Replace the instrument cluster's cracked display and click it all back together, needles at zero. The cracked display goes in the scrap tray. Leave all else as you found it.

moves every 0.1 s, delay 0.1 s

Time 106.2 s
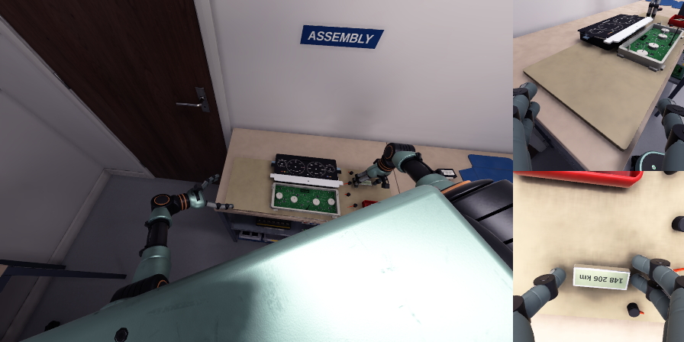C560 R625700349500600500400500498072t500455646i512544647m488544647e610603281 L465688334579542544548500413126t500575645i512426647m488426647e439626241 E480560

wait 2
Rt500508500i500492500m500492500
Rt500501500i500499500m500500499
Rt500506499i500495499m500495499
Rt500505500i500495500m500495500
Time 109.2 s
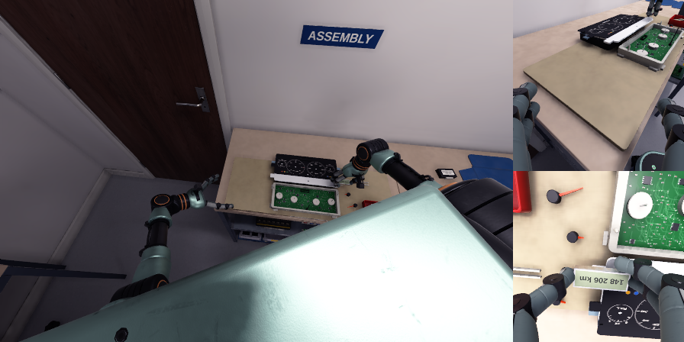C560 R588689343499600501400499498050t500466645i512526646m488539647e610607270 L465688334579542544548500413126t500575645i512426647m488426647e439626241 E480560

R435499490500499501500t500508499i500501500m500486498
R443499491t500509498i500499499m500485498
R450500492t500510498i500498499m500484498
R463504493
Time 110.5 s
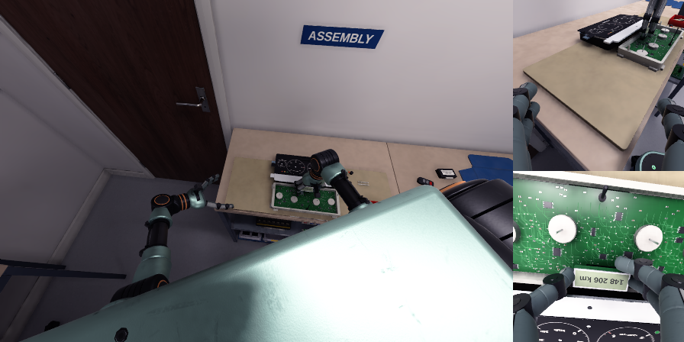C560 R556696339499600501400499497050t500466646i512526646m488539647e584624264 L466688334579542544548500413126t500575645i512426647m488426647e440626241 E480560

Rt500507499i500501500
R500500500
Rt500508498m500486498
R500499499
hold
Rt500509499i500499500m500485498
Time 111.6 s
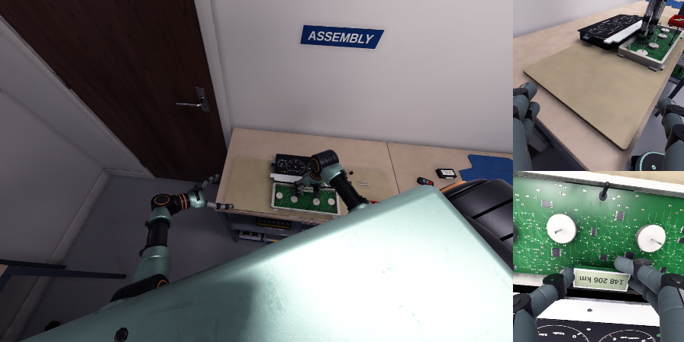C560 R556697339499600501400499497049t500466645i512525646m488539647e583624264 L466688334579542544548500413126t500575645i512426647m488426647e440626241 E480560

R500502499t500507499m500489499
R500501499t500506499i500502500
R500501499
Rt500507499m500486498
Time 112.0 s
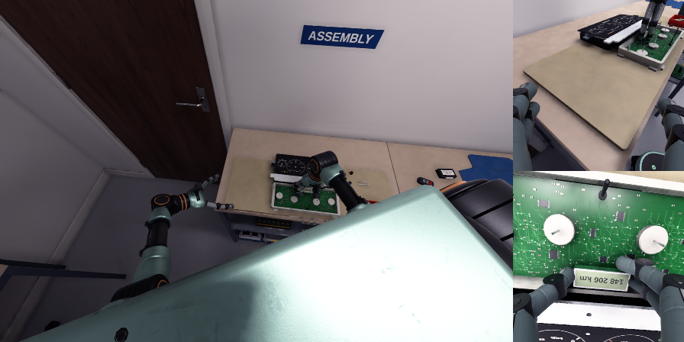C560 R556698339499600501400499497050t500466646i512527646m488540647e582625264 L466688334579542544548500413126t500575645i512426647m488426647e440626241 E480560

Rt500509499i500499500m500485498
Rt500510498i500498500m500484498
hold
Rt500509498m500486498
Rt500506499m500490499
Rt500502500m500497500
R500498499t500499500i500501500m500501500
Rt500498500i500503500m500502500
R500497499t500497500i500505500m500503500
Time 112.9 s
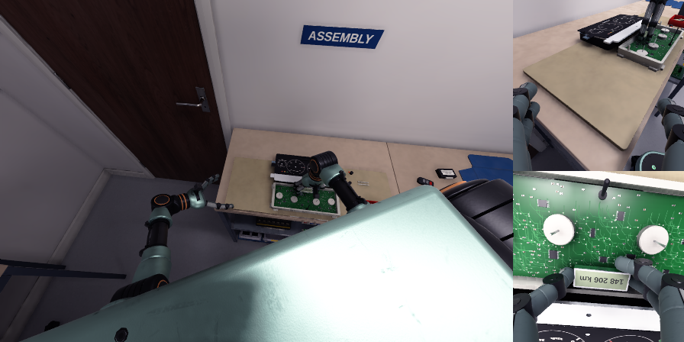C560 R556698339499600501400499497052t500465646i512526646m488541647e582625264 L466688334579542544548500413126t500575645i512426647m488426647e440626241 E480560

R500493499t500496500i500506500m500504500
R499489499500499500500t500492500i500514501m500507500
R498491499499498499500t500494500m500503500
R496494499499497499500m500499500
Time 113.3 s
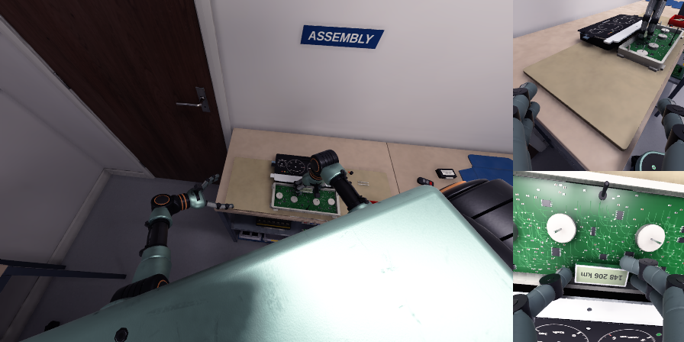C560 R556695339499600501400499496065t500459646i512536646m488546647e583624264 L466688334579542544548500413126t500575645i512426647m488426647e440626241 E480560

R496497500499498499500i500504500m500496500
hold
hold
hold
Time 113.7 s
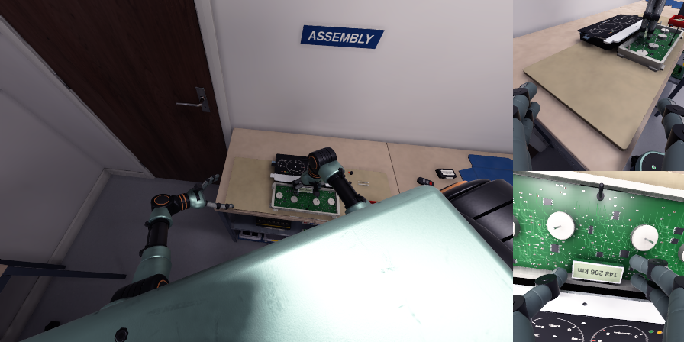C560 R555695339500600500400500494069t500457646i512542647m488543647e582625265 L466688334579542544548500413126t500575645i512426647m488426647e440626241 E480560

Rt500508500i500491500m500493500
Rt500512500i500488500m500488500
Rt500512500i500488500m500488500
Ri500494500m500488500
Rt500509498i500493499m500493498
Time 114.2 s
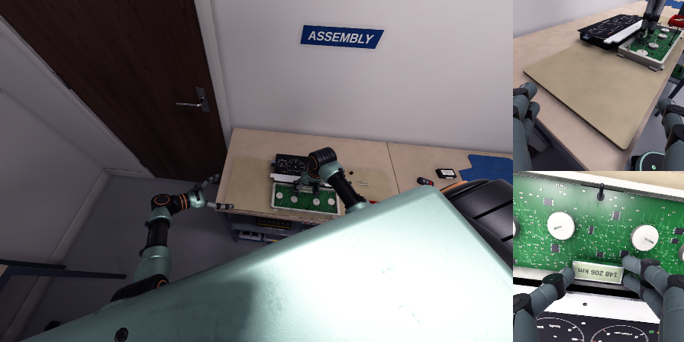C560 R555695339500600500400500494046t500468646i512531647m488532647e582625265 L466688334579542544548500413126t500575645i512426647m488426647e440626241 E480560

Rt500504500i500497500m500496500
Rt500510497i500493498m500493498
Rt500518494i500486496m500485496
R500500499t500498500i500500501m500501500
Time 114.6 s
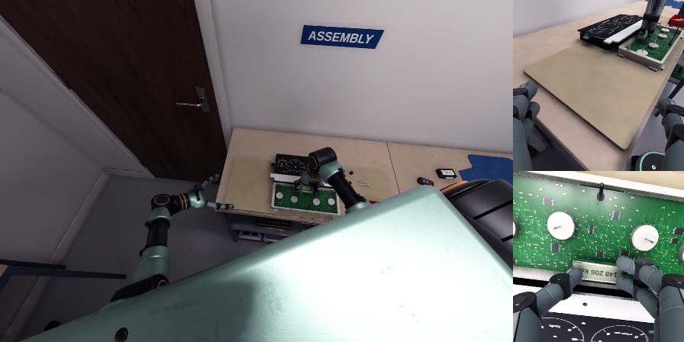C560 R555695339500600500400500494030t500477644i512525646m488524646e582625265 L466688334579542544548500413126t500575645i512426647m488426647e440626241 E480560

R500502499t500492503i500504502m500505502
R500503499m500508502
R500503499
R500504498
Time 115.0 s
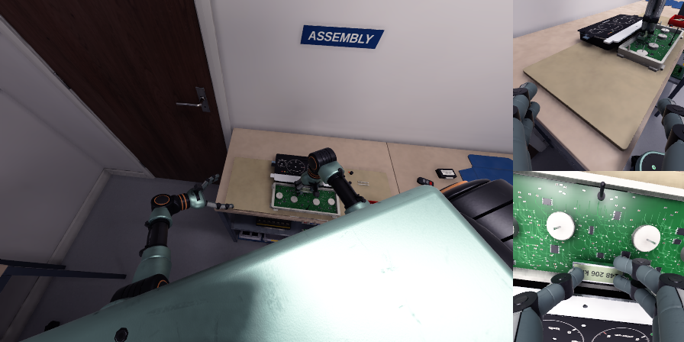C560 R555695340500600500400500494033t500475645i512525647m488524646e581625265 L466688334579542544548500413126t500575645i512426647m488426647e440626241 E480560

R500506498m500503501
R500508498t500497500
R500509498m500504502
R501510498t500497501
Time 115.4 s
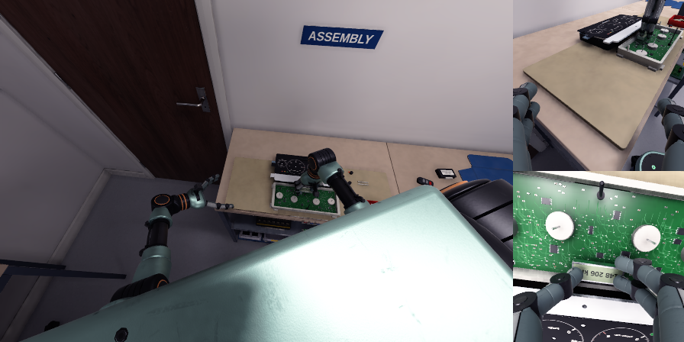C560 R555696340500600501400500494034t500474645i512526647m488523645e581625266 L466688335579542544548500413126t500575645i512426647m488426647e440626242 E480560

R501510498m500505503
Rm500506503
Rt500497502m500507503
hold
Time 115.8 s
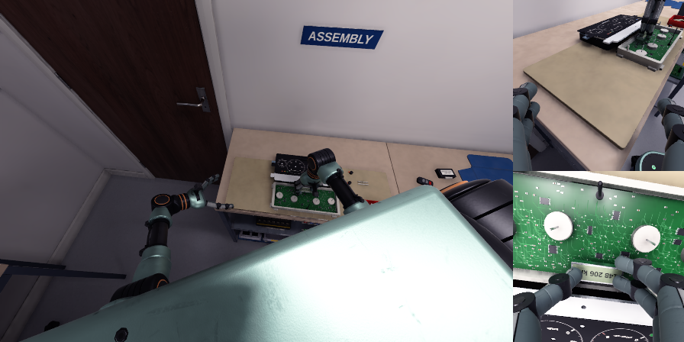C560 R555696341501600501400501494034t500474645i512526647m488523646e581625266 L466688335579542544548500413126t500575645i512426647m488426647e440626242 E480560

Rm500508503
Rm500509503
R501507499
R501501499t500496502m500510503
R501497500499499501500
R501496503500498501500m500509503
R501497505500498500500t500501500
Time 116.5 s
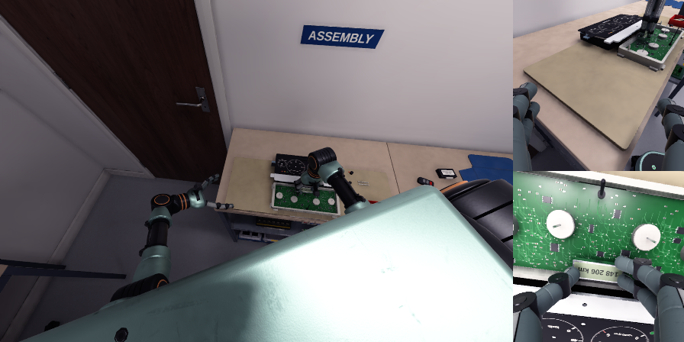C560 R555695340500600500400500492041t500470647i512526647m488532649e581625265 L465688334579542544548500413126t500575645i512426647m488426647e440626241 E480560

R501498507500498500500t500502499m500498499
R501498507m500493498
R501499508t500502499m500493498
R501500508
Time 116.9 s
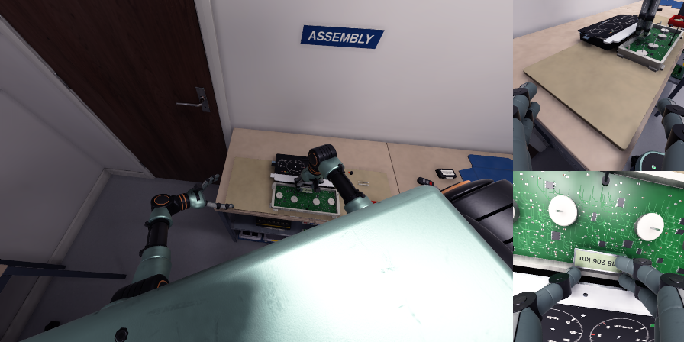C560 R556695344500600500400500491037t500472646i512526647m488528647e581625269 L466688334579542544548500413126t500575645i512426647m488426647e440626241 E480560

R501500509m500498499
R501499510
R501499510
R501499509
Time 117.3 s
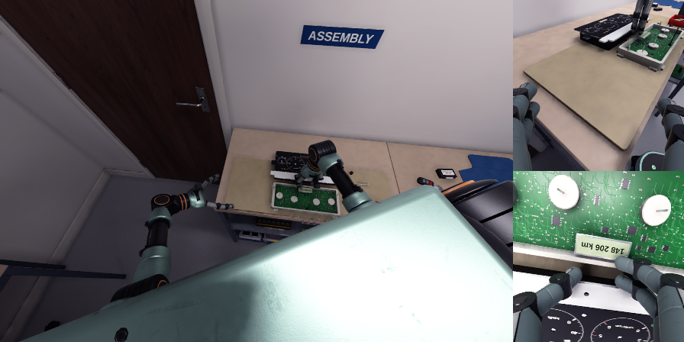C560 R556695348500600500400500491036t500473645i512526647m488526647e580624273 L466688334579542544548500413126t500575645i512426647m488426647e440626241 E480560

R501499508
R501499506
R501500504
hold
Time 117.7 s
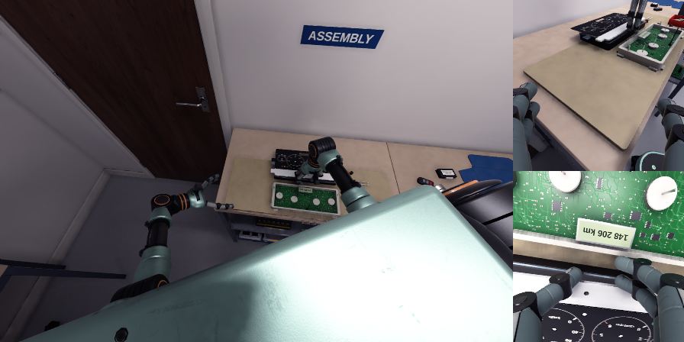C560 R557695351500600500400500491036t500473645i512526647m488526647e579624276 L466688334579542544548500413126t500575645i512426647m488426647e440626241 E480560

hold
hold
R499498497t500491500i500508500m500508500
R499496496t500479500i500517500m500518500
R499492497t500475500i500524500m500524500
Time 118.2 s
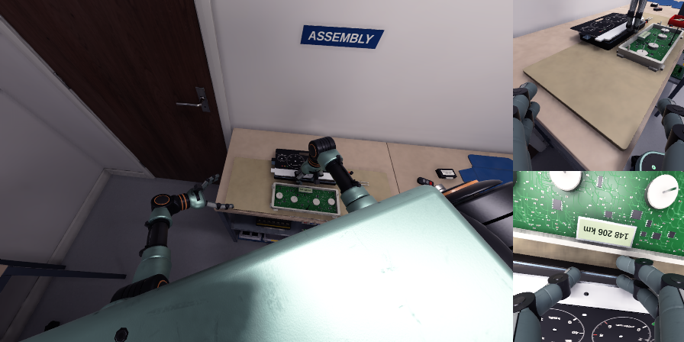C560 R557695351500600500400500491051t500465646i512532647m488533647e579624275 L466688334579542544548500413126t500575645i512426647m488426647e440626241 E480560

R500488499t500474500i500527500m500527500
R501488504501501500500t500476500i500528500m500527500
R501491510502502499500t500479500i500521500m500521500
R502495520503504499500i500516499m500516499
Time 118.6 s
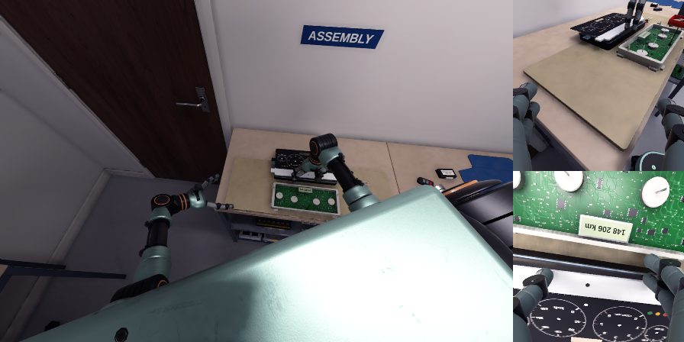C560 R557690353500600501400500492115t500433646i512565648m488565647e580623277 L466688334579542544548500413126t500575645i512426647m488426647e440626241 E480560

R502498528504505500500t500492499
R503499533505505500500t500496499
R504499537506506500500
R504499540507507500500t500499500
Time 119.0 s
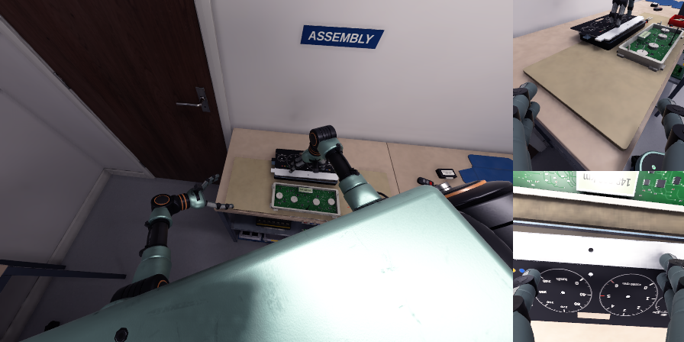C560 R559690368501600508400501500126t500425645i512574647m488574646e576622286 L466688334579542544548500413126t500575645i512426647m488426647e440626241 E480560

R504498542508508499500
R504498541507508500500
R503498539507507500500
R503499534506506500500
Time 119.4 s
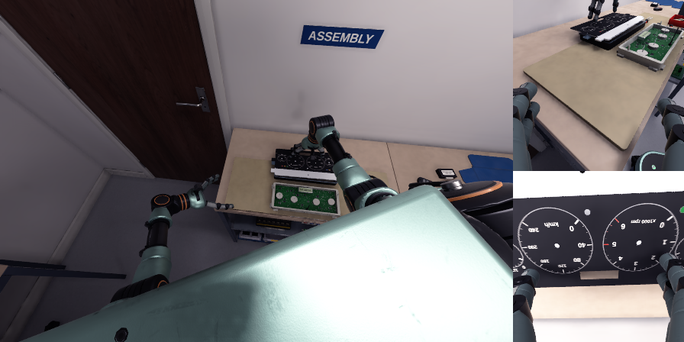C560 R561690386502598518401500512126t500425645i512574647m488574646e571617298 L466688334579542544548500413126t500575645i512426647m488426647e440626240 E480560

R503499530506505500500
R503502522504504500500
R501506513503502500500
R500510506502501500500
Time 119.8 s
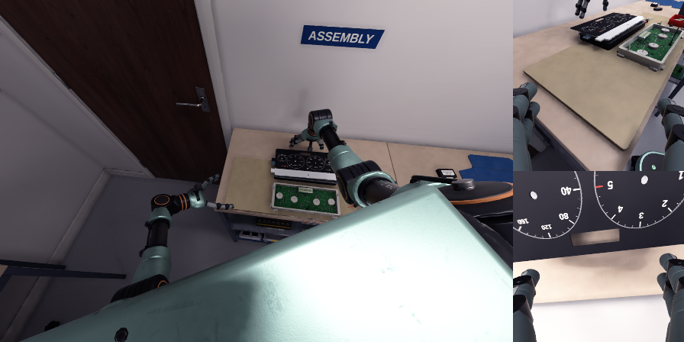C560 R562692397503597523402499517126t500425645i512574647m488574646e566612307 L466688334579542544548500413126t500575645i512426647m488426647e440626240 E480560

R500511501
R500510498
R499507498
hold
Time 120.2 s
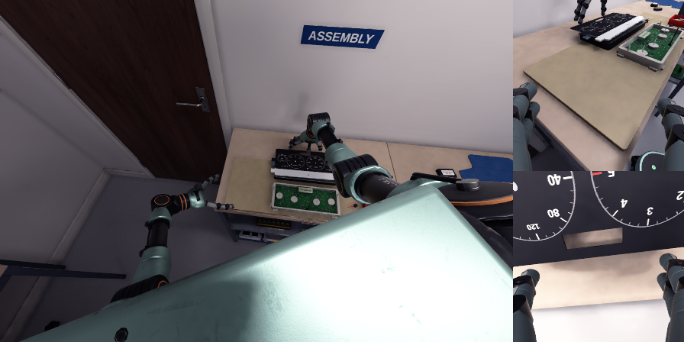C560 R562697398503597524402499518126t500425645i512574647m488574646e564610309 L466688334579542544548500413126t500575645i512426647m488426647e440627240 E480560

hold
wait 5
R500498498
hold
hold
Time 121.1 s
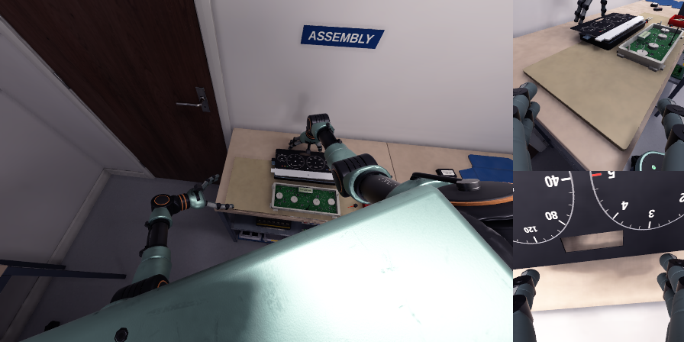C560 R562697397503597524402499518126t500425645i512574647m488574646e564610309 L466688334579542544548500413126t500575645i512426647m488426647e440626240 E480560

hold
R500498496499500500500
R499498493498500500500
R499498491496500501500
R499498490495500501500
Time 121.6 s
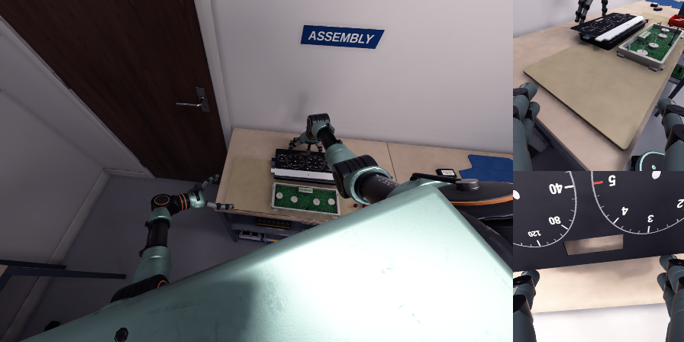C560 R562697395503598521402499518126t500425645i512574647m488574646e564611309 L466688334579542544548500413126t500575645i512426647m488426647e440626240 E480560

R499498490495500501500
R499499490495500501500
R499498490495500501500
R499498490495500500500
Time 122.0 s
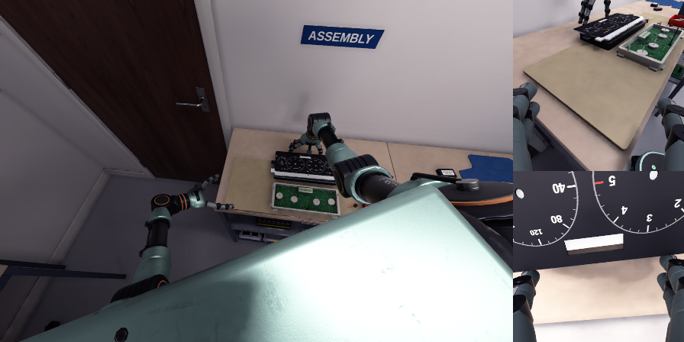C560 R562697392501599513402499518126t500425645i512574647m488574646e565610309 L466688334579542544548500413126t500575645i512426647m488426647e440626240 E480560

R499499490495500500500
R499499491495500501500
R499498493
R500498494498500500500
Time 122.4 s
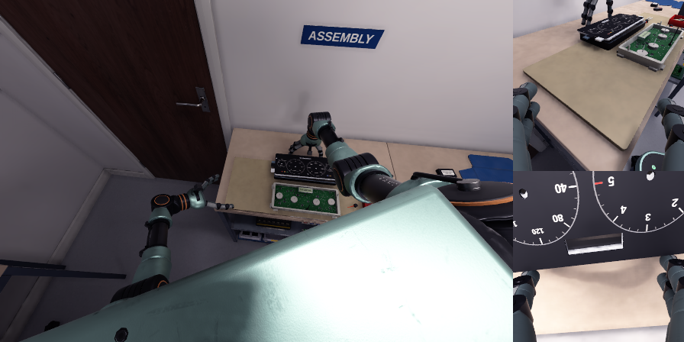C560 R561697388501600507402499518126t500425645i512574647m488574646e565610309 L466688334579542544548500413126t500575645i512426647m488426647e440626240 E480560

R500499495
R499499496499500500500
hold
hold
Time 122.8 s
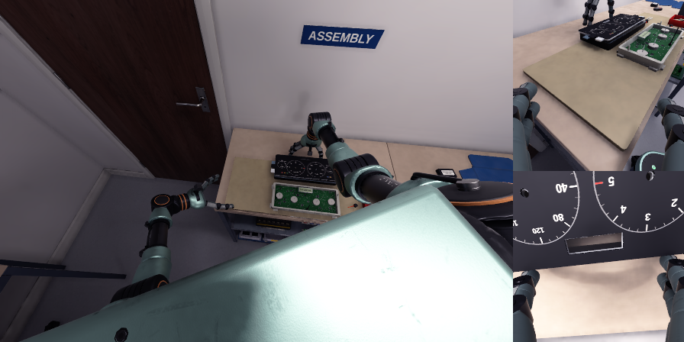C560 R561697387501600505402500518126t500425645i512574647m488574646e565610309 L466688334579542544548500413126t500575645i512426647m488426647e440626240 E480560

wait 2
R500497500
R500495501
R500490501
R500486500
R500485498500502500500
